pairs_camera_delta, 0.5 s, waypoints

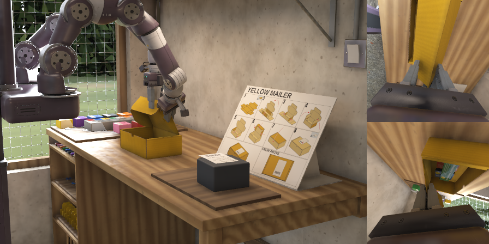R -54 -20 1953, -11 57 81, -74 49 -45, 8. L -95 -64 1949, 0 99 17, 86 -9 50, 43. Base. Camera 1316, 0 -98 -17

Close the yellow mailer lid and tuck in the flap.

R: position x=-1 y=-1 z=-1 rotation rx=+0.0 ry=-0.5 rz=+0.5 grip=+15 | L: position x=+1 y=+9 z=+3 rotation rx=-0.4 ry=-0.4 rz=+0.9 grip=-4 | base forward=+0 left=+0 turn_left=+0.0
